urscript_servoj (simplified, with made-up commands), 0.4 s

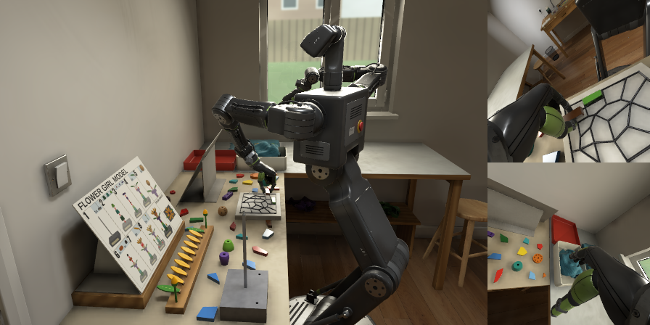R joints 26 108 -15 129 88 -58 39, 380 -370 1117, 0 0 -100, 100 0 0, 96, tips 15 -12 123, 21 106 124, 4 106 125, -13 107 122, -28 104 102. L joints 95 -6 -139 80 -15 41 71, 330 -75 824, -1 0 -100, 79 62 -1, 6, tips 14 -31 124, 16 -60 125, 7 -44 67, -10 -42 59, -21 -40 54. Torso joints 461. Base. Camera -433 1173 1438, 55 -77 -31, -82 -58 -2
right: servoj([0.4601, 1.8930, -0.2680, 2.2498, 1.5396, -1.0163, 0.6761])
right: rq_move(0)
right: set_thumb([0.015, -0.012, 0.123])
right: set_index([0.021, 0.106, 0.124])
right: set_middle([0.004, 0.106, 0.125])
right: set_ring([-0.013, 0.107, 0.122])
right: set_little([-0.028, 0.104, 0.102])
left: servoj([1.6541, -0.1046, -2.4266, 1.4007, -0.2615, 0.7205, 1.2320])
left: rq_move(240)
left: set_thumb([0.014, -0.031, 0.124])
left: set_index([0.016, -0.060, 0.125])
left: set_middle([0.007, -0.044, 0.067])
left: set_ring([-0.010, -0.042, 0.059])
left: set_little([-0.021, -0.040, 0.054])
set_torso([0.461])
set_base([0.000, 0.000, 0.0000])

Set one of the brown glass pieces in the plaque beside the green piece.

right: servoj([0.4596, 1.8942, -0.2598, 2.2472, 1.5473, -1.0216, 0.6726])
left: servoj([1.6255, -0.0955, -2.4049, 1.3961, -0.3230, 0.7062, 1.2754])
left: rq_move(255)
left: set_thumb([0.015, -0.037, 0.123])
left: set_index([0.017, -0.054, 0.124])
set_torso([0.458])
